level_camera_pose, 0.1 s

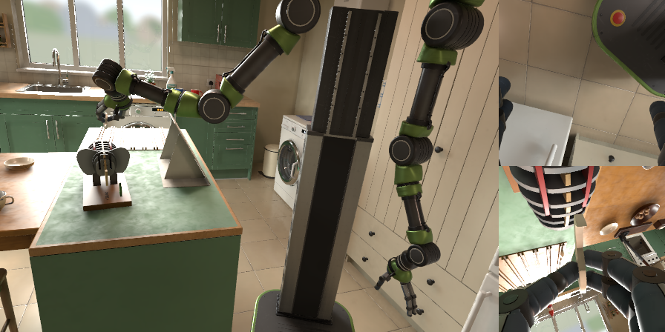R -509 286 1166, -58 67 46, -78 -30 -55, 0, tips 0 -9 145, 12 8 146, -12 7 146. L 608 798 916, 4 100 -8, -45 10 89, 126, tips 0 75 145, 12 -74 147, -12 -74 147. Base. Camera 1427, 3 34 94, 100 -9 0
R373571542442567546422470445000t500500500i500500500m500500500 L652700479504600492455510589126t500500500i500500500m500500500 B500500500

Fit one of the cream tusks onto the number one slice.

R373572542t500520490i500480489m500481490 B544513491
